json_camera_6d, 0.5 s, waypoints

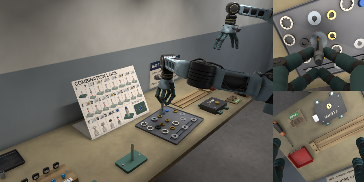R 546 -270 1383, -2 92 39, -95 10 -28, 112, tips 19 -66 131, 19 66 131, -19 66 131, -19 -66 131. L 150 57 1193, -2 92 39, 83 -20 52, 8, tips 19 12 130, 19 -12 130, -19 -6 128, -19 6 128. Base. Camera 660, 2 -92 -39
{"right": {"position": [0.546, -0.270, 1.383], "rotation": [0.297, 0.378, -0.877, -0.955, 0.101, -0.280], "gripper": 0.112, "thumb": [0.019, -0.066, 0.131], "index": [0.019, 0.066, 0.131], "middle": [-0.019, 0.066, 0.131], "ring": [-0.019, -0.066, 0.131]}, "left": {"position": [0.150, 0.057, 1.193], "rotation": [-0.554, -0.337, 0.761, 0.832, -0.200, 0.517], "gripper": 0.008, "thumb": [0.019, 0.012, 0.130], "index": [0.019, -0.012, 0.130], "middle": [-0.019, -0.006, 0.128], "ring": [-0.019, 0.006, 0.128]}, "base": [0.000, 0.000, 0.000]}

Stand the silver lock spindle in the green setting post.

{"right": {"position": [0.546, -0.270, 1.382], "rotation": [0.297, 0.378, -0.877, -0.955, 0.101, -0.280], "gripper": 0.112, "thumb": [0.019, -0.066, 0.131], "index": [0.019, 0.066, 0.131], "middle": [-0.019, 0.066, 0.131], "ring": [-0.019, -0.066, 0.131]}, "left": {"position": [0.095, 0.070, 1.101], "rotation": [-1.000, -0.020, 0.005, 0.012, -0.388, 0.921], "gripper": 0.000, "thumb": [0.019, 0.003, 0.126], "index": [0.019, 0.004, 0.123], "middle": [-0.019, 0.003, 0.124], "ring": [-0.019, -0.003, 0.124]}, "base": [0.000, 0.000, 0.000]}
